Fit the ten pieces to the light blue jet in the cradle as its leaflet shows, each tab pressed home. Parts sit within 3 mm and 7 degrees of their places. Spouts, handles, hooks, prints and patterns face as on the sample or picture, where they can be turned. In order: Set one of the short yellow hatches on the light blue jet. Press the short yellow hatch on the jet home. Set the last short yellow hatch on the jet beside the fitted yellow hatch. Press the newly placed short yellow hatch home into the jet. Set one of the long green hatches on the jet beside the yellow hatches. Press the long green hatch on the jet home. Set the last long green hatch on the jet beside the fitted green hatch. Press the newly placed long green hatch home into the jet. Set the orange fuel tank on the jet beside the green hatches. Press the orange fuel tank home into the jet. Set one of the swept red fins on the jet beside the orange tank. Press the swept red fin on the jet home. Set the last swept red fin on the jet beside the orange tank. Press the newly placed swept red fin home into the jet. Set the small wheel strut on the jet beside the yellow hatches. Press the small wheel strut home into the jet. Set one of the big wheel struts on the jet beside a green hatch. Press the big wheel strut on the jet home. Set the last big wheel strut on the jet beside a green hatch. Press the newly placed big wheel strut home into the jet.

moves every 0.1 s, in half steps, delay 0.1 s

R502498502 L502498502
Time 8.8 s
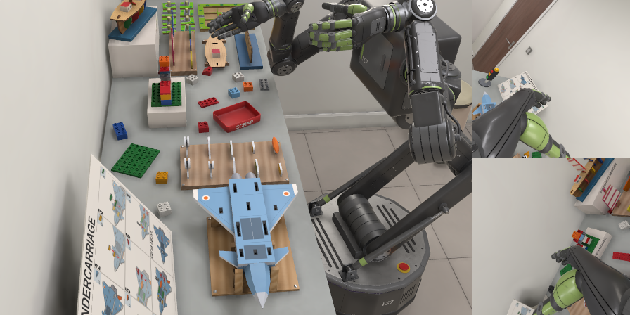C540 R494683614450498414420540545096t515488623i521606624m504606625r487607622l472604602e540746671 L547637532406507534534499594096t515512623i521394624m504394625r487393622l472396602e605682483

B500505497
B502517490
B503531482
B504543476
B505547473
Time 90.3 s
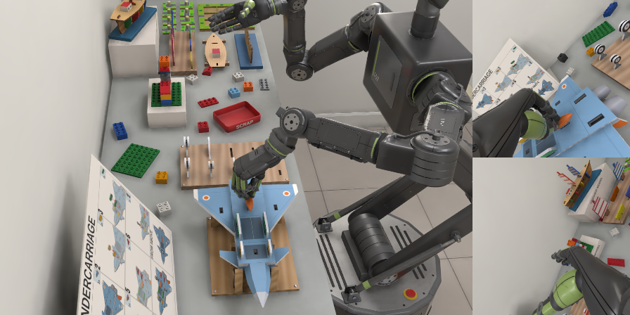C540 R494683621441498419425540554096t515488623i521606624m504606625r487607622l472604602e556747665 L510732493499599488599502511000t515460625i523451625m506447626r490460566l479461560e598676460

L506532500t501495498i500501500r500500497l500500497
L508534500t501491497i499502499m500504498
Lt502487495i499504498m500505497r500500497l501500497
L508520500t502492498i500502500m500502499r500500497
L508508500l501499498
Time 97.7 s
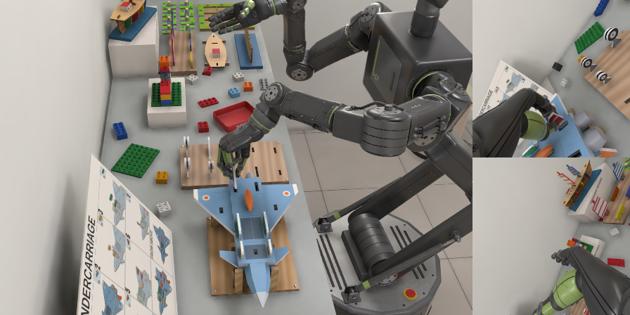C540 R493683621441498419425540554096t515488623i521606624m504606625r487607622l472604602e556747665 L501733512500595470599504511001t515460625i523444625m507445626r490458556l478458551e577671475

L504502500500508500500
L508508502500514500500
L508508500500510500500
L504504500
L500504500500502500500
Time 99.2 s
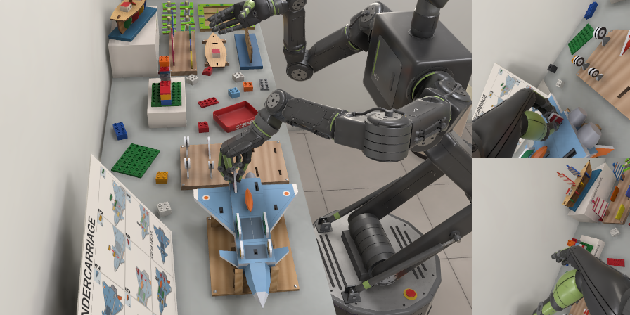C540 R493683621441498419425540554096t515488623i521606624m504606625r487607622l472604602e556747665 L502737512498595470600504504002t515461625i524444626m507445626r490458556l478458551e578673473

L502484500506498500500t500507499i500492499m500492499r500501502l500501501
L502474498514496500500i500495500r500503503l501503503
L500462496524494500500t500504500i500498500m500497500r500501506l500501503
L498456498530492498500r500500504l501501505
L500470498520494498500r500500503l500501504
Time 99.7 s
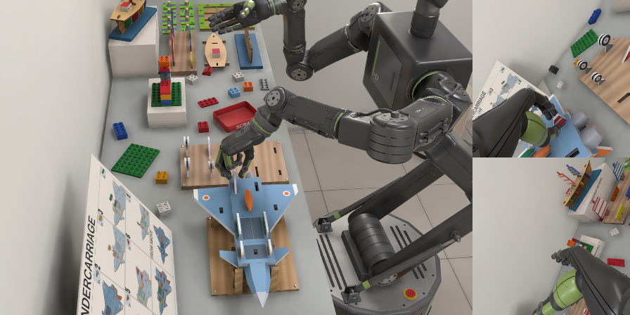C540 R493683621441498419425540553096t515488623i521606624m504606625r487607622l472604602e556747665 L502733512498598479600503506017t515469624i524437626m507437625r490460560l478460554e581672471

L502488500508498500500r500500502l500501504
Lr500500502l500501502
Lr500500502l501500502
L500498502500500500500t500494500i500505500m500505500r500500503
L496500506508498500500
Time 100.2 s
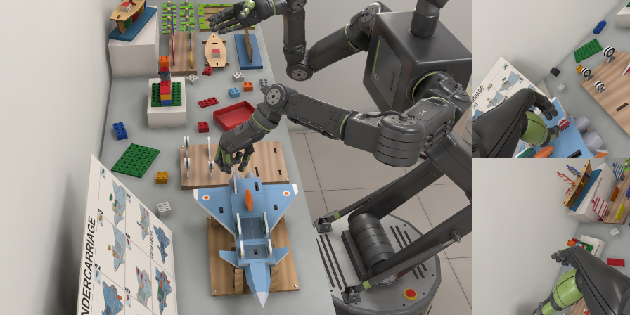C540 R493683621441498419425540554096t515488623i521606624m504606625r487607622l472604602e556747665 L501729512500599489600502509014t515468625i524439626m507439626r490460565l479461559e583672469

L492500508516496500500t500494500i500506500m500506500
L494500506514496500500t500495500i500506500m500506500
Lt500495500i500506500m500506500
L502498502500500500500t500495500i500506500m499505500
Lt500496499i500503499m499503499
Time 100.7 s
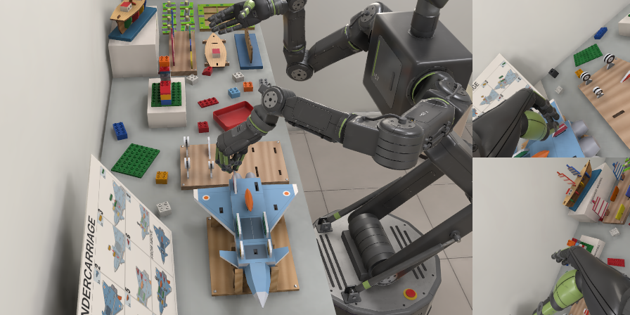C540 R493683621441498419425540554096t515488623i521606624m504606625r487607622l472604602e556747665 L500730514500600497599501512000t515460625i524447626m507448626r490460566l479461560e583674469

Lt500491497i499505498m499505498r500500498l500500498
L502498500t501488496i498506498m500506497r500500497l500500497
Lt500495499i499503500m500503499r500500497l501500497
Lt500497499m500502499r500500497l500500497
Lt500498499i500502499m500501499
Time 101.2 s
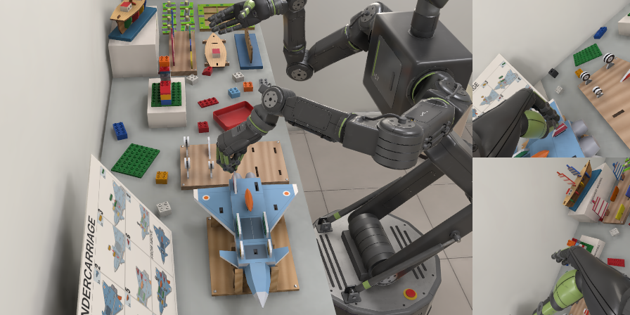C540 R493683621441498419425540554096t515488623i521606624m504606625r487607622l472604602e556747665 L500730514500600496599500511000t515458625i524449626m506450625r490460563l479461557e582674469

Lr500499499l500499500
Lt500496499r500499501l500500501
L502500500t501495499
L504502500l500500501
L504508500
L504518500t500496499i500499500r500500501
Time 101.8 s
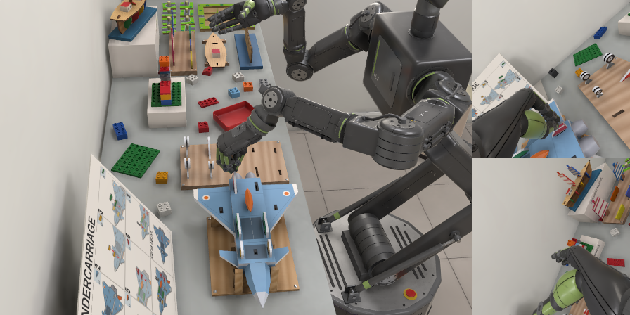C540 R493683621441498419425540554096t515488623i521606624m504606625r487607622l472604602e556747665 L500730514500600496599500511000t515459625i523452625m506450625r490459563l479461557e583674469

L504524498l500500501
L504528496t500496498e498506500
L504528494t500493497i500501499m499503498
Lt501490497i499503499m499505498r500500498l501500498
L502520494t502487496i498505498m499506497r499500497
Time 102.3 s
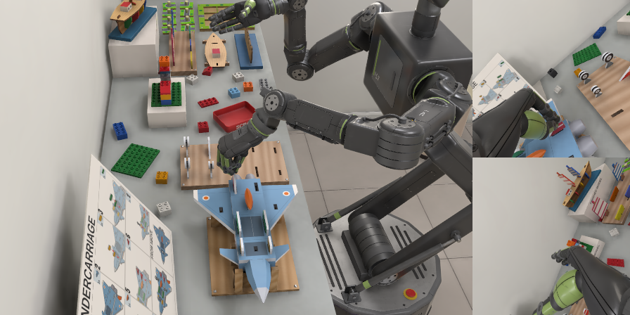C540 R494683621441497419425540553096t515488623i521606624m504606625r487607622l472604602e556747665 L500732514498600497599502511000t515457624i524451625m506450625r490459563l478460558e582674469

L502504494l501499498
L500496496t501490497i499503498m500504498r500500497l500500498
Lt501491497l500500498
L502498498t501491497r500499498l500500498
Lt501491497i500502499m500503499l500499499
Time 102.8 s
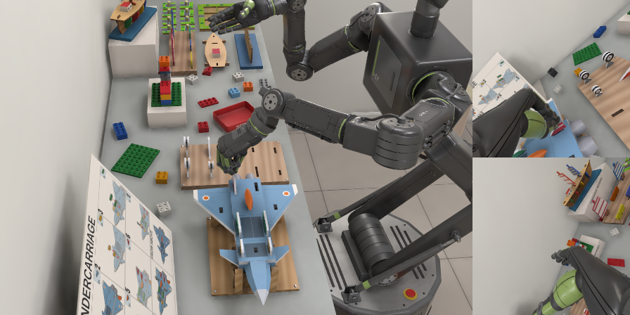C540 R493683621441498419426540553096t515488623i521606624m504606625r487607622l472604602e556747665 L500732514500600497599500511000t514458625i523452625m506450625r490459560l479460554e582674469

Lt501492497
Lt501493498i500501500r500500501l500500501
L502492500t501495498i500497501m500501499
L500476502t501502500i500493501m500495500r500500502l501501502
L494472522498500502500t501510500i500492500m500488500r500500504l501502503
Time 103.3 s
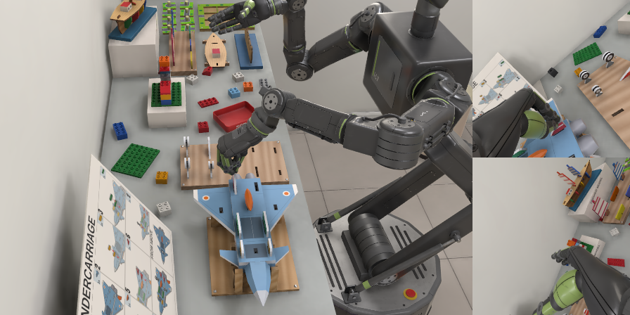C540 R493683621441498419425540553096t515488623i521606624m504606625r487607622l472604602e556747665 L500731514500600496599500511000t514458624i524451625m506450625r490458559l478460554e583674469

L486482552498500504500t500513500i501486501m500487500r500500504l500501502
L478502578494500506500t500510500i501486500r500500503l500500502
L473520594490500508500i500492499r500500502l500500502
L471532600488498510500e428496582
L471536600484498508500r500501501l500500502
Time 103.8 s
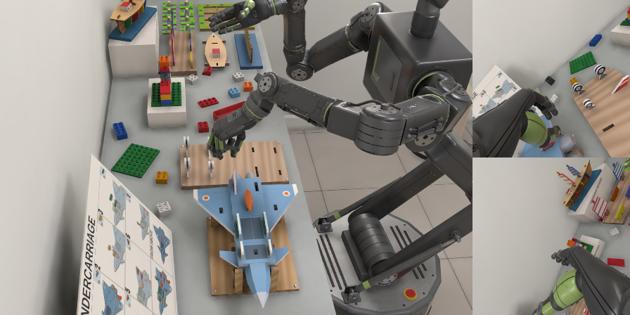C540 R493683621441498419426540554096t515488623i521606624m504606625r487607622l472604602e556747665 L494731531495599491599506511020t515470624i524436626m506436625r490459564l478461558e569671483

L471536598482500504500r500501501
L471536598482500498500r500501501
L471538596484498492500
L471540594486498490500l501500500
L474544584488500490500
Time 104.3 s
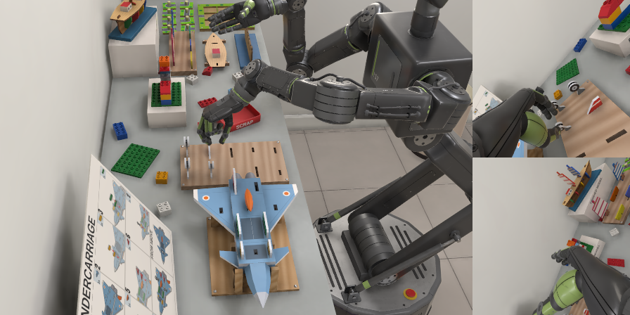C540 R493683621441498419426540554096t515488623i521606624m504606625r487607622l472604602e556747665 L486741557498597475599505512020t515471624i524436625m506436625r490460566l478461559e553676514

L480550570492500494500e475558590
L488550546496500498500e486568552
L496550520e492564522
L500542502e496550506
Re502500506 L502532498e500536500
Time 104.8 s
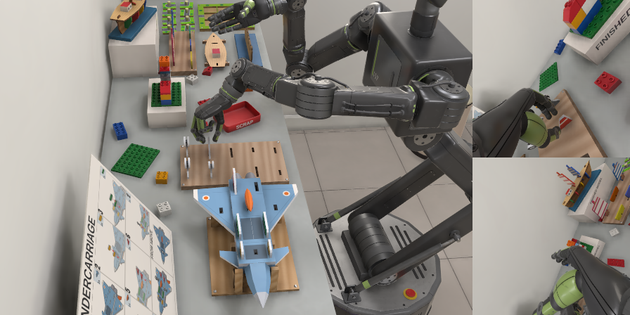C540 R493683621441498419426540554096t515488623i521606624m504606625r487607622l472604602e556746665 L482754570503595470599501512020t515471624i524436625m506436625r490460566l479461559e549688527

L502518498e500522500
Le500510500
hold
hold
hold
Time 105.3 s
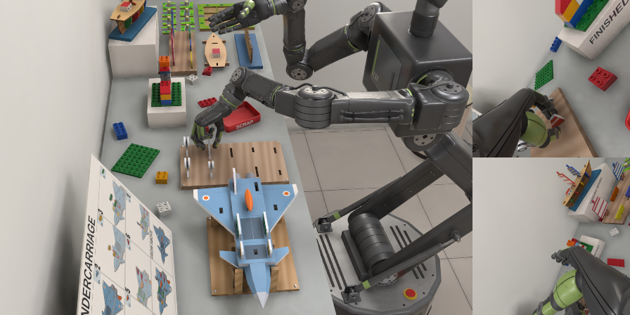C540 R493683621441498419426540553096t515488623i521606624m504606625r487607622l472604602e556746666 L482759570502595470599501512020t515471624i524436625m506436625r490460566l479461559e549694527

hold
hold
L502498496
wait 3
L506500500t500495500i500504500m500505500
Le500516498
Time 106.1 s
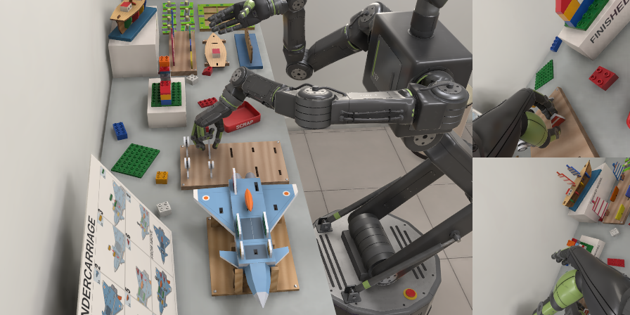C540 R493683621441498419425540553096t515488623i521606624m504606625r487607622l472604602e556746666 L482759569502595470599501512020t515470624i524436625m506436625r490460566l479461559e549694526

L506502500t500495500i500504500m500505500
Lt500496500i500504500m500505500
L502496498500500500500t500496500i500504500m500505500e500516500
Lt500496500i500504500m500505500e500518500
Lt500495500i500504500m500505500
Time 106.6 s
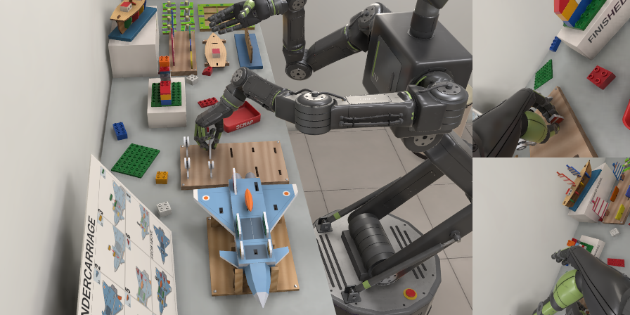C540 R493683621441498419425540553096t515488623i521606624m504606625r487607622l472604602e556746666 L482759570503595470599501512005t515463624i524443625m506444625r490460566l479461559e549697525

Lt500500499i500504500m500500499e502512498
L502488498t500500499m500499499
L502476498t500494498i499501499m500503498e500504498
L508456490t501488497i499502498m500506498r500500498l500500498e502490482
L516444476500500502500t501486496i499504498m499507498r500500497
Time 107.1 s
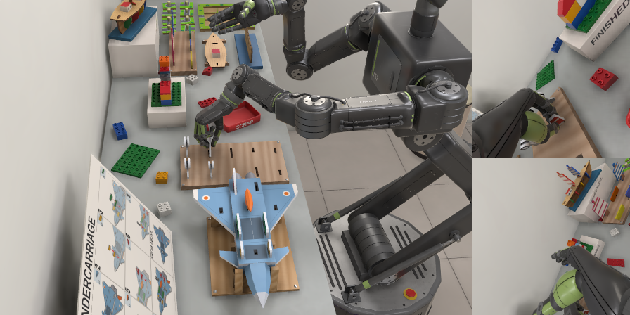C540 R493683621441498419425540553096t515488623i521606624m504606625r487607622l472604602e556746666 L482756569503595470599501512002t515462624i524445625m507445625r490460566l479461559e549699525

L528438452500500506500r500500497l501500497
L540444434502500510500t501489496i499506498m499507497r500500497
L546448422502500512500r500500497l501499497
L550454416502500510500r500500497
L552460414502500508500
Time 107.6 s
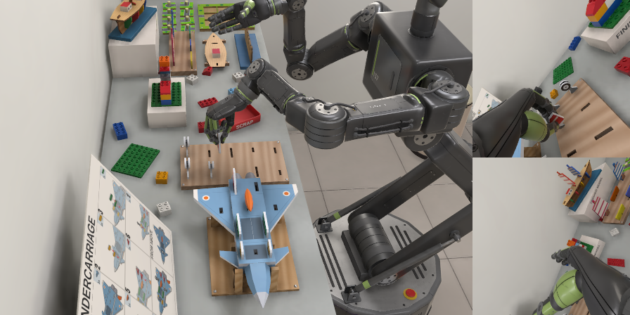C540 R493683621441498419425540553096t515488623i521606624m504606625r487607622l472604602e556746666 L491741554495596471599509512001t515461624i524445625m506446625r490460561l479460555e553691506

L550462414r500499497l500500498
L550460414
L550462414498500494500
L548464414498500490500r499499498l500499498
L546466416500500490500
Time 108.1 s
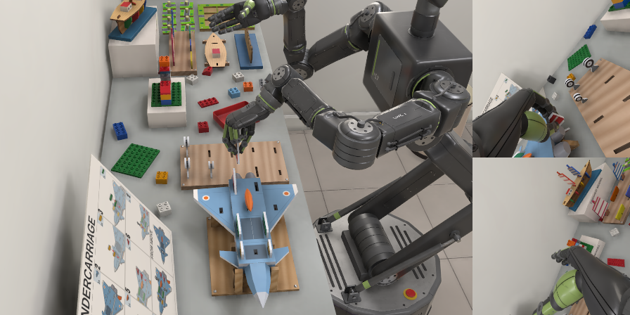C540 R493683621441498419425540553096t515488623i521606624m504606625r487607622l472604602e557746666 L504731532494596471599510511001t515461624i524445625m506446625r491459558l479460553e566685482

L544476422500500490500
L540490432500500492500r500498499l500499499
L530508450
L520522468
L510526484498500498500
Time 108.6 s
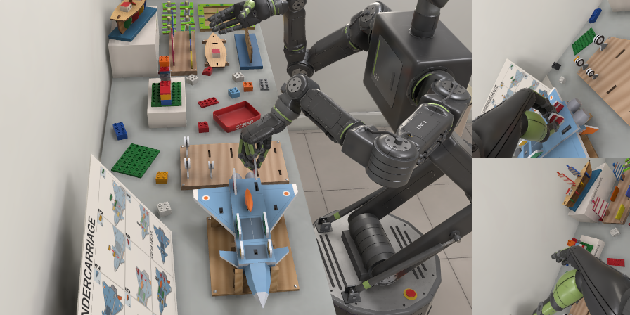C540 R493683621441498419425540553096t515488623i521606624m504606625r487607622l472604602e557746666 L514729514499596472599504511001t515461624i524445625m506446625r490457556l478458551e581684468

L504520496
L502510500
hold
hold
L504504500498506500500
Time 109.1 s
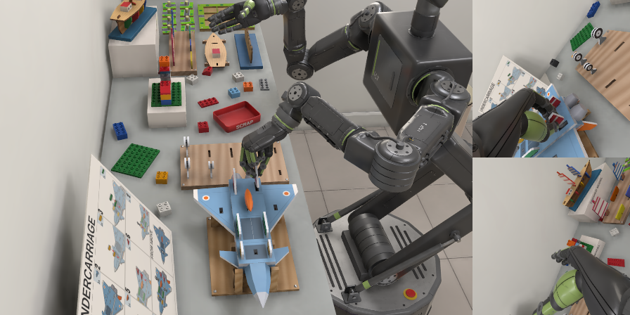C540 R493683621441498419425540554096t515488623i521606624m504606625r487607622l472604602e557746666 L515733513500596471599504511001t515461624i524445625m506446625r490457556l478458550e583686466

L504510498494514500500
L504510498t500490497m500508496
L502506500498504500500
L502504502
L502504502
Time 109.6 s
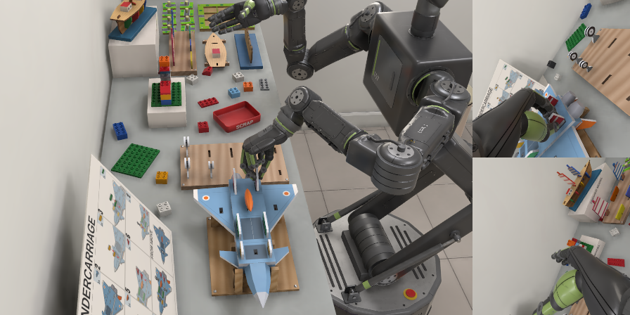C540 R493683621441498419425540554096t515488623i521606624m504606625r487607622l472604602e557746666 L515736512498595468600504505001t515462624i524445625m507447625r490457556l478458550e584687466

L502506502
L502508500
hold
L502500500
hold
